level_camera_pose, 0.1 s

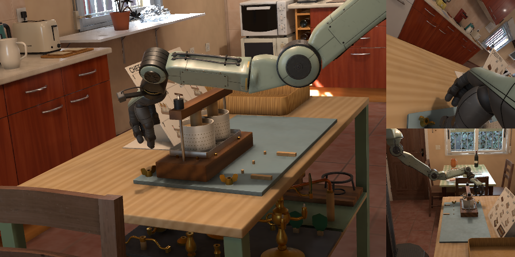R -162 460 1676, 7 99 12, -40 -9 91, 32, tips 19 30 148, 30 81 150, 8 82 150, -13 48 79. Base. Camera 574, -2 25 97, 100 8 0
R460615669507599512460491591032t500500500i500500500m500500500r500500500 B500500500

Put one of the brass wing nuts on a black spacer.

R459622666507599512464492593033r500500499
